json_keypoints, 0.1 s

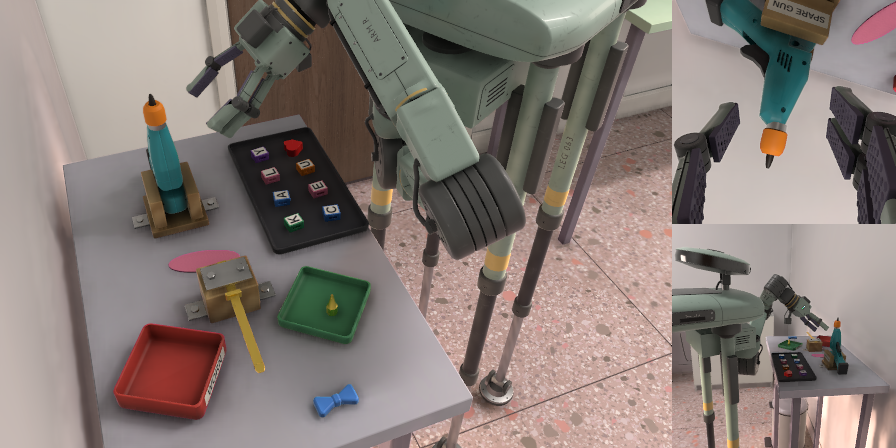R 491 -160 1192, 69 -33 -64, 26 94 -20, 70. Base. Camera 955 467 1696, -55 -47 -69, -66 75 1
{"arm": {"points": [408.3, -120.4, 1269.5, 479.2, -202.4, 1201.3, 503.0, -117.7, 1183.2]}, "base": [0.0, 0.0, 0.000]}

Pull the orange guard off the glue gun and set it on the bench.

{"arm": {"points": [418.0, -118.8, 1283.6, 484.3, -191.1, 1206.4, 506.6, -126.8, 1196.1]}, "base": [0.0, -0.1, 0.000]}
